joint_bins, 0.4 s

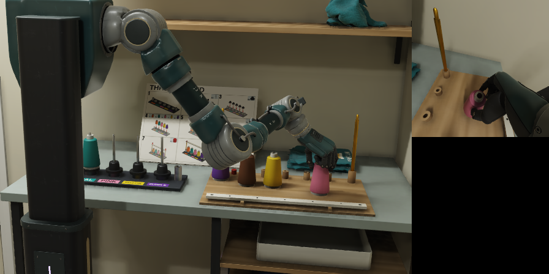R joints -1 35 26 85 -2 -77 90, 413 -631 96, 34 -8 -94, -27 -96 -2, 27, tips 15 16 124, 15 73 125, 6 44 74, -10 40 66, -22 39 60. Torso joints 832. Base. Camera -1196 -501 602, 96 14 -26, 15 -99 2

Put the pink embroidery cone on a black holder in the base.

128 128 128 128 128 128 128 27 129 136 127 129 122 127 128 128 126 128 128 127 128 128 127 128 128 128 128
